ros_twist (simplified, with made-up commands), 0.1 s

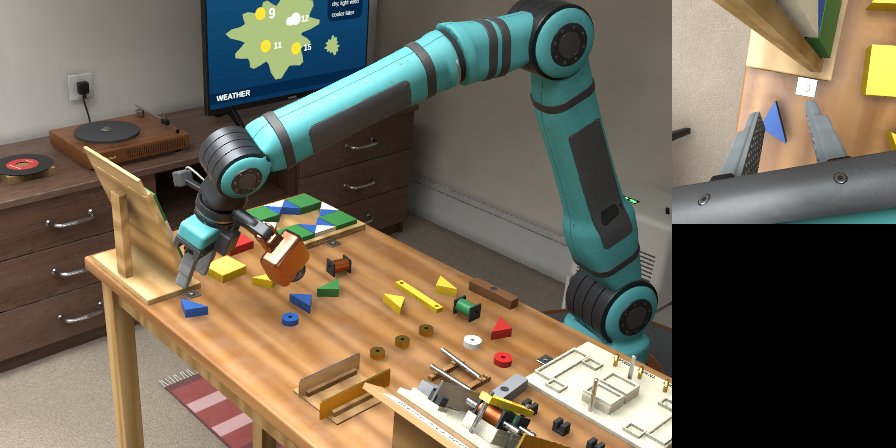R 868 -204 63, 18 -34 -93, -87 -49 1, 40. Base. Camera 1343 897 702, -51 -75 -42, -83 55 3

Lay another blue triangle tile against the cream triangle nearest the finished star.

twist: {linear: {x: 0.011, y: 0.008, z: -0.009}, angular: {x: 0.00, y: 0.00, z: 0.00}}
gripper: {position: 0.040}
cmd_vel: {linear: {x: 0.000, y: 0.000}, angular: {z: 0.00}}
